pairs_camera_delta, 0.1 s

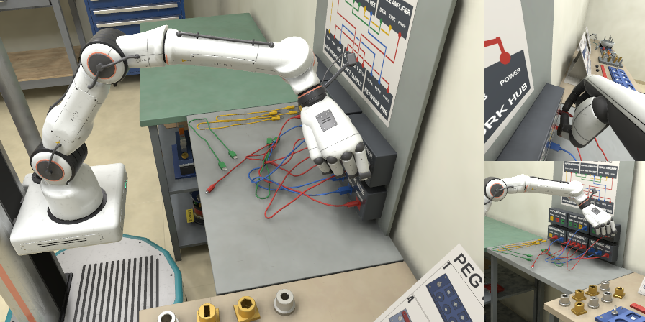R 268 24 944, 45 65 61, 15 62 -77, 0, tips 23 55 154, 26 80 157, 9 64 89, -14 62 79, -31 60 72. Base. Camera 775, -3 -78 -62

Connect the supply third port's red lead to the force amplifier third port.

position x=+4 y=-2 z=+1 rotation rx=-0.1 ry=-0.1 rz=-0.1 thumb thumb_x=+0 thumb_y=-2 thumb_z=+0 index index_x=+0 index_y=+2 index_z=+0 middle middle_x=+0 middle_y=+0 middle_z=-1 ring ring_x=+0 ring_y=+0 ring_z=+0 little little_x=+1 little_y=+0 little_z=+0 | base forward=+0 left=+0 turn_left=+0.0
